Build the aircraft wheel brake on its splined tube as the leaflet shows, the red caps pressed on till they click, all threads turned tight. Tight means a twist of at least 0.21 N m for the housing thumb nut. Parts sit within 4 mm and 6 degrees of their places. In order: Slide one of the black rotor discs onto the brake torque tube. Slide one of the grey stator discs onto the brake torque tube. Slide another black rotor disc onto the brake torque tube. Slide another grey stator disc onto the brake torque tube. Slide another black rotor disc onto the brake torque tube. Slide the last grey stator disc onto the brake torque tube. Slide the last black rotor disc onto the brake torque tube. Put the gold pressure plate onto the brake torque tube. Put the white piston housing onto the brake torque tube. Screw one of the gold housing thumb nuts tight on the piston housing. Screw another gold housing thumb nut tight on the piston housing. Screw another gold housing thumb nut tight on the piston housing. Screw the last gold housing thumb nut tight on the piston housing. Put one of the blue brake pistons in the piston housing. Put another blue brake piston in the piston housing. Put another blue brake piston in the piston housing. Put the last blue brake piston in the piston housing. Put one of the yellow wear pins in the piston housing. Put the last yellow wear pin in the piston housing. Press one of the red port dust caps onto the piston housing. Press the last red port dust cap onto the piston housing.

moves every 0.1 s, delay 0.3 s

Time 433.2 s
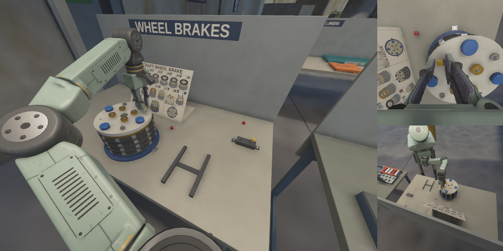C540 R450579380500600500449500414023e430546297 E492540

R531491495500498500500
R546501494500497500500
R555510493500495500500
R558515492500495500500
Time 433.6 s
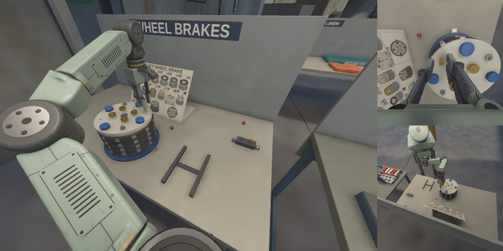C540 R454574380500600500450500413032e432544298 E492540

R558516492500495500500
R558516492500495499500
R559517491500495499500
R559517492500496499500
